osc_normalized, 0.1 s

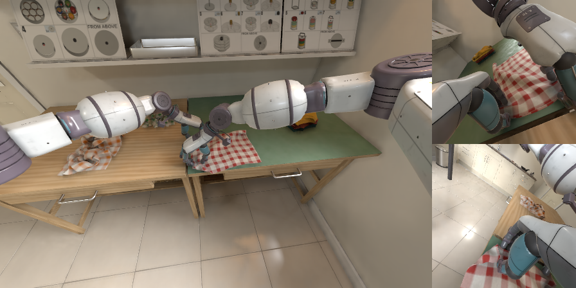R 643 13 799, -1 0 -100, 3 100 0, 31, tips 21 34 152, 29 83 153, 6 87 153. L 795 12 800, 1 -7 -100, -8 99 -7, 24, tips 22 -39 151, 30 -80 153, 6 -86 153. Base. Head -9 46. Camera 234 -12 1324, 69 -10 -72, -15 -99 0

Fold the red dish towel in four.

[0.000, -0.006, -0.004, 0.000, 0.000, 0.000, 0.72, 0.001, 0.009, -0.003, -0.001, -0.010, -0.003, 0.000, -0.009, -0.003, 0.001, -0.003, -0.004, 0.000, 0.000, 0.000, 0.78, 0.000, -0.007, -0.001, 0.000, 0.008, -0.002, 0.000, 0.000, 0.000, 0.000, 0.000, 0.000, 0.000, 0.000]
